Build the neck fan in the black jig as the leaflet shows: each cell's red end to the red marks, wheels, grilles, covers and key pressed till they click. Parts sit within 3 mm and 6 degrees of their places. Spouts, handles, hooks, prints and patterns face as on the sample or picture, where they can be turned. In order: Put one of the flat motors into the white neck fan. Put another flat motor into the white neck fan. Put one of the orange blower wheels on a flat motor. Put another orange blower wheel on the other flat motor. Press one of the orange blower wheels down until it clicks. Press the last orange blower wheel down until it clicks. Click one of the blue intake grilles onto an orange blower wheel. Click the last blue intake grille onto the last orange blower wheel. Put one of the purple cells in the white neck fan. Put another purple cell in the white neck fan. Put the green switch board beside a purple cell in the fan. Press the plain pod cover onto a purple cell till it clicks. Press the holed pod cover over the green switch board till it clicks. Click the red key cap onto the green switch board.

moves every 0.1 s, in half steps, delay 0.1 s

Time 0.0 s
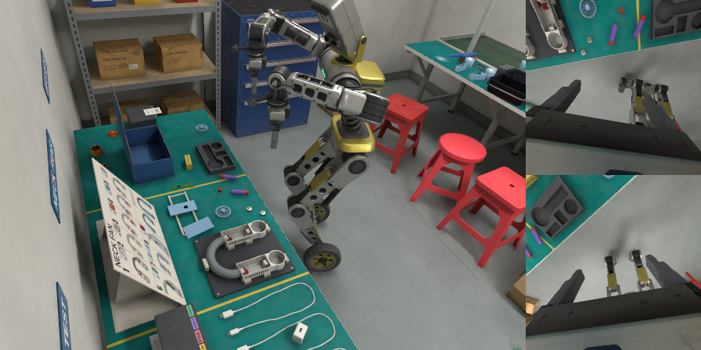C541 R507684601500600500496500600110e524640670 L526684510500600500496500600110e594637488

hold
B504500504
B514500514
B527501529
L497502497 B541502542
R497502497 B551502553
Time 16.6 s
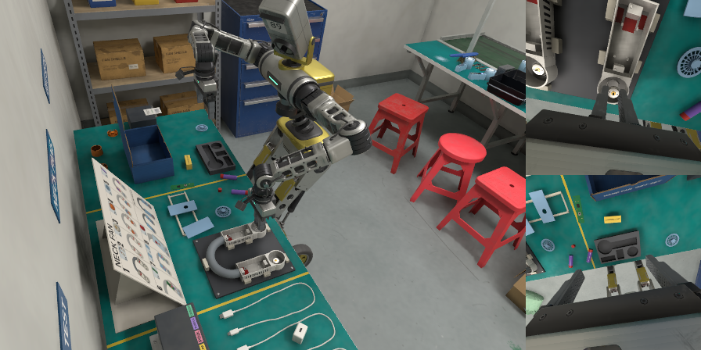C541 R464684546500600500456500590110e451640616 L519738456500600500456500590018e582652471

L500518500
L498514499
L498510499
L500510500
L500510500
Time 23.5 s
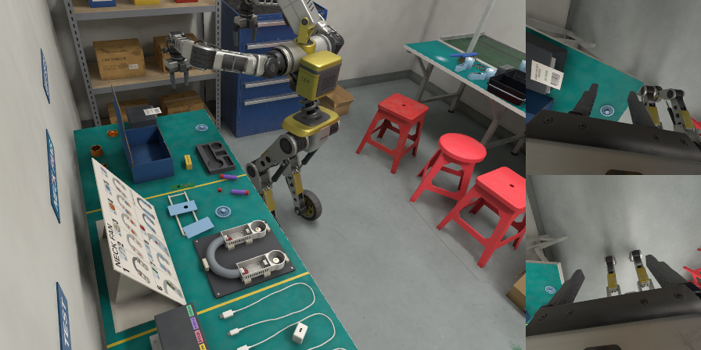C541 R493684718500600500575500566110e557640748 L421711644500600500581500559054e455646581

B548498448
B541499456
R500498497 L500500497 B532499465
B523499475
L501498496 B514499485
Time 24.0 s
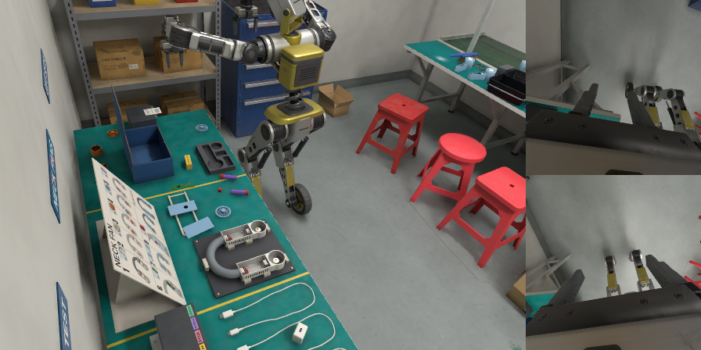C541 R492684749500600500586500551110e561640768 L408711690500600500590500544054e430646622

R500498497 L500498494 B506500496
B505500506
B511501516
B520501525
R496502502 L499502502 B527501534
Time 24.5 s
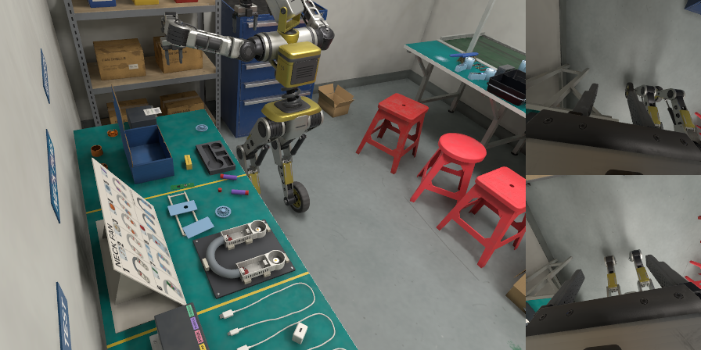C541 R490684754500600500586500551110e559640772 L406710694500600500590500543054e427647626

R497502500 B534501543
B541502552
B547502559
R497502500 L498502499 B551503565
L500500497500498500500 B555503571
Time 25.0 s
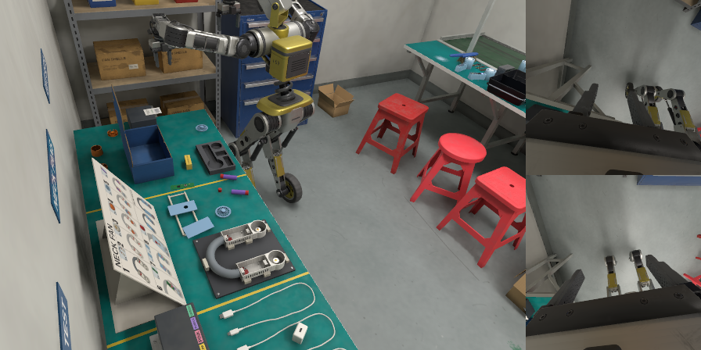C541 R466684759500600500576500565110e531640788 L393710686500600500582500558054e426647622

B559504576
B562505579
B564505581
B564505583
B564505583
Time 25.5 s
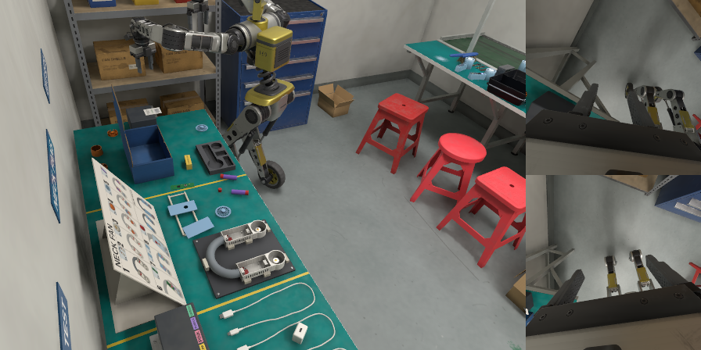C541 R425684757500600500555500583110e479640804 L375710667500600500562500579054e424647614

B563505581
B561504578
B558504575
B555504571
B551503565
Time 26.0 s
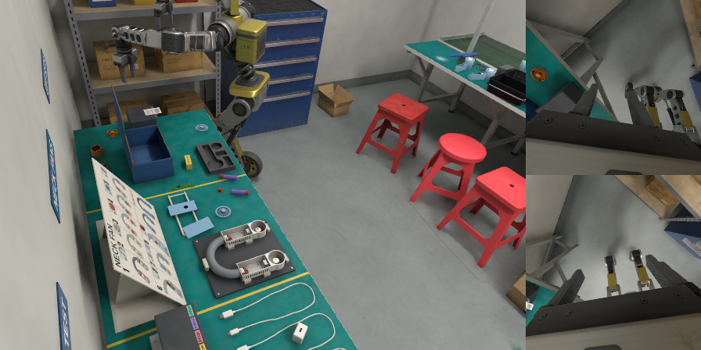C541 R384684743500600500528500596110e422640803 L363710642500600500536500593054e426647607

B545503558
B539502551
L500500500 B533501543
B527501534
B519501525
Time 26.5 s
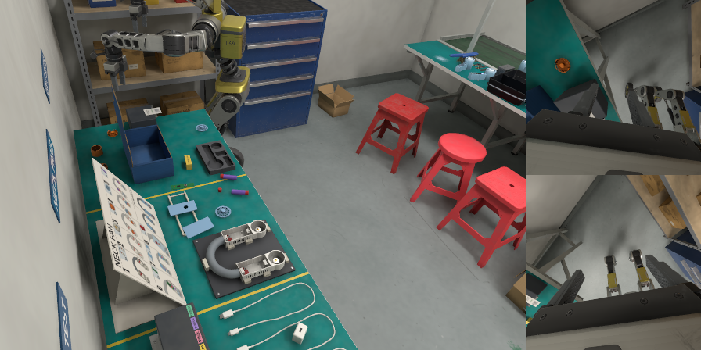C541 R359684726500600500508500600110e383640793 L359711623500600500516500599054e428647601

R502498501 B511500515
L500498503500502500500
hold
hold
R500500500
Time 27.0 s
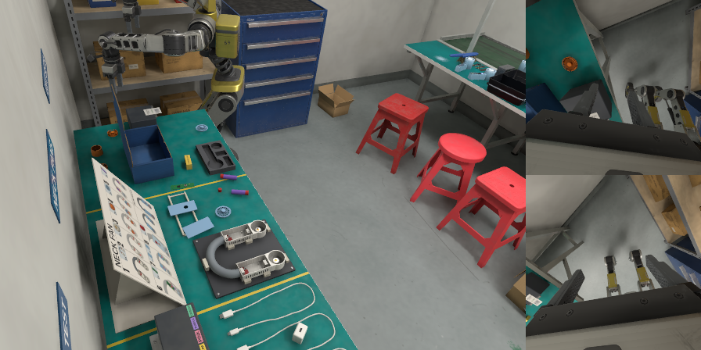C541 R353684722500600500503500600110e375640790 L359710619500600500512500599054e428646601

hold
hold
hold
L494508479500498500500
L489516455500494500500
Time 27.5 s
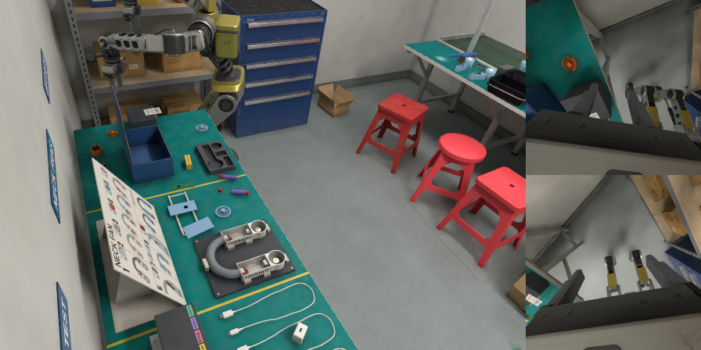C541 R353684722500600500503500600110e375640790 L359710619500600500512500599054e428646601

L485526436500490500500
L483530426500488500500
L484536422500488500500
L487542424500488500500
L494554434
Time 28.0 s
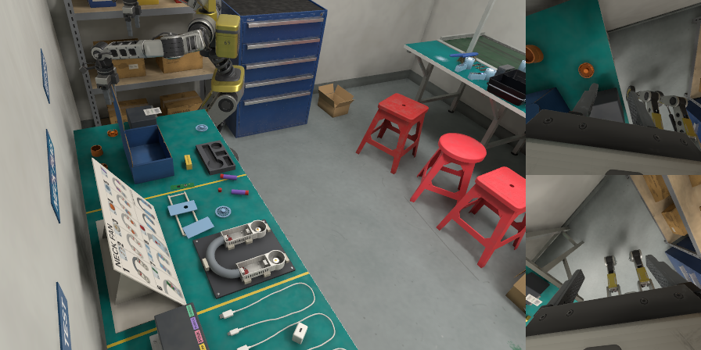C541 R353684722500600500503500600110e375640790 L355717603500600501503499600054e426649600

L502562443497496500500
L508564454
L512558462
L511542472
L509524481
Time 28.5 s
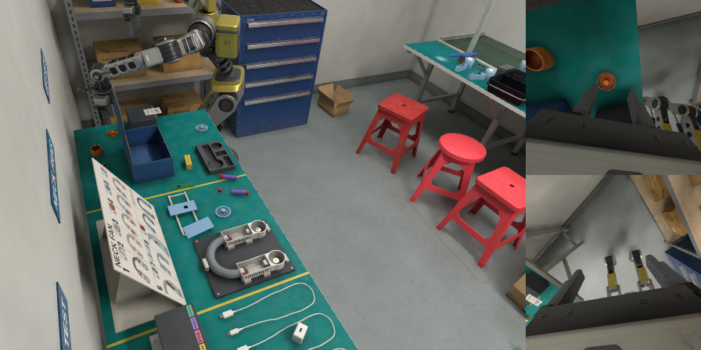C541 R353684722500600500503500600110e375640790 L356733588500600500499500600054e423654600

L504510490
L502504494
hold
L500500500
hold
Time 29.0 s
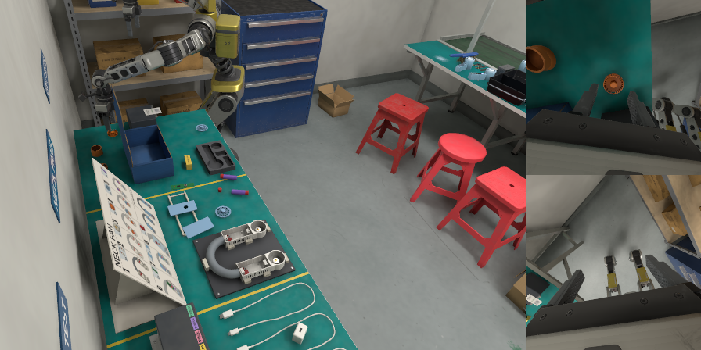C541 R353684722500600500503500600110e375640790 L357736585500600500499500600054e423656599

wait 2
L500520500
L502538501502500501500
L502538501
L500524500
L500514500
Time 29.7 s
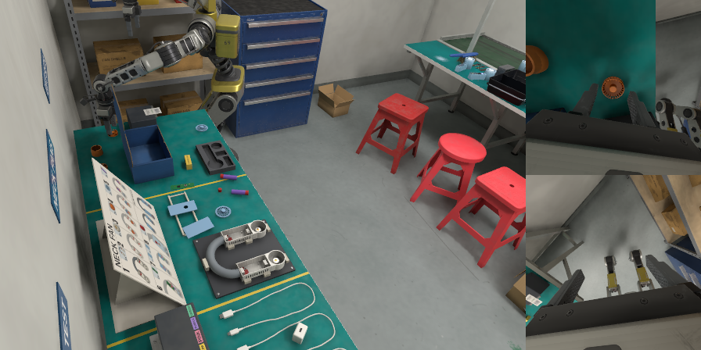C541 R353684722500600500503500600110e375640790 L357742585500600500499500600054e421657600

L500508500
L500504500
L500502500
L500502500
hold
